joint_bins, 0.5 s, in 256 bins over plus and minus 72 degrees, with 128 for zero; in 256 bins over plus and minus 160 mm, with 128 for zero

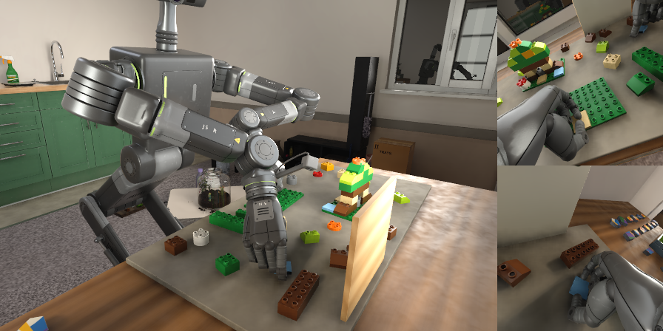R joints 101 34 -116 86 53 -72 128, 631 -248 748, 18 12 -98, 55 -84 0, 16, tips 17 24 107, 17 66 108, 6 44 68, -10 40 60, -21 40 54. L joints 82 25 -98 123 30 -87 112, 425 -3 757, 3 -22 -98, -100 -10 -1, 0, tips 18 -38 103, 19 -56 105, 7 -44 70, -10 -41 62, -21 -39 56. Torso joints 189. Base. Camera 880 -691 1117, -57 76 -31, 80 60 1

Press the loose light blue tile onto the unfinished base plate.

131 130 129 132 129 127 126 2 128 128 128 128 128 128 128 128 125 128 129 127 128 129 126 129 128 130 129 130 126 128 7 128 128 128 128 128 128 128 128 130 128 128 129 128 128 129 128 128 128 128
